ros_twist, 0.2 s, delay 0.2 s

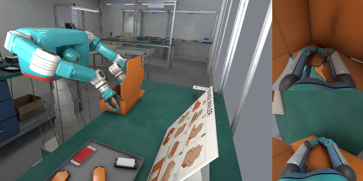R 545 -118 31, 64 -1 -77, -61 61 -52, 16, tips 0 -5 125, 7 0 124, 0 25 121, -20 0 121. L 528 133 31, 66 3 -75, -52 -71 -48, 1, tips 0 6 122, 7 0 123, 0 -8 123, -7 0 122. Base. Camera 933 -836 475, -34 86 -37, 92 39 5

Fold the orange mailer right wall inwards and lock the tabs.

right_twist: {linear: {x: 0.000, y: 0.014, z: 0.018}, angular: {x: 0.00, y: 0.00, z: 0.00}}
right_gripper: {position: 0.000}
right_thumb: {thumb_x: 0.000, thumb_y: 0.000, thumb_z: 0.000}
right_index: {index_x: -0.005, index_y: 0.000, index_z: -0.003}
right_middle: {middle_x: 0.000, middle_y: -0.006, middle_z: -0.003}
right_ring: {ring_x: 0.005, ring_y: 0.000, ring_z: -0.003}
left_twist: {linear: {x: 0.004, y: -0.002, z: 0.047}, angular: {x: -0.05, y: 0.84, z: -0.01}}
left_gripper: {position: 0.008}
left_thumb: {thumb_x: 0.000, thumb_y: 0.019, thumb_z: 0.002}
left_index: {index_x: 0.021, index_y: 0.000, index_z: 0.001}
left_middle: {middle_x: 0.000, middle_y: -0.022, middle_z: 0.000}
left_ring: {ring_x: -0.018, ring_y: 0.000, ring_z: 0.001}
cmd_vel: {linear: {x: 0.000, y: 0.000}, angular: {z: 0.00}}
